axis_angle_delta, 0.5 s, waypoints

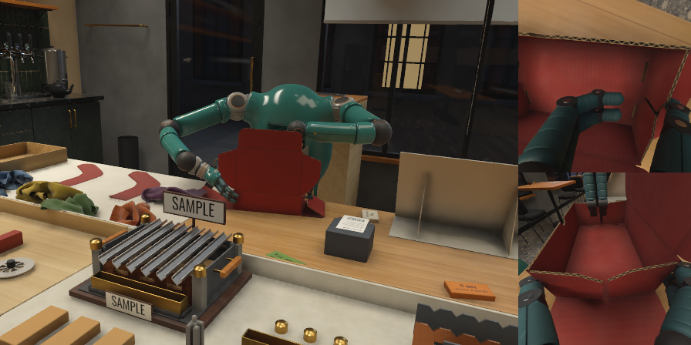R 485 -115 44, -1 90 -43, 100 2 0, 126, tips 0 -87 138, 12 88 137, -12 86 139. L 471 50 52, 1 -11 -99, -8 99 -12, 60, tips 0 91 136, 12 14 125, -12 14 125. Base. Camera 1936 220 530, -95 -18 -26, -19 98 4

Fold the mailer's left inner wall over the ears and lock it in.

right position: 0.0 0.0 0.0; rotation: 0.11 0.77 0.63 0.3; thumb: 0.0 2.1 0.9; index: 0.0 -1.3 0.6; middle: 0.0 -2.6 1.0
left position: 1.2 1.8 -2.5; rotation: 0.88 -0.46 0.10 16.7; gripper: 7.5; thumb: 0.0 1.3 -1.2; index: 0.0 0.0 0.0; middle: 0.0 0.0 0.0
base: 0.0 0.0 0.0
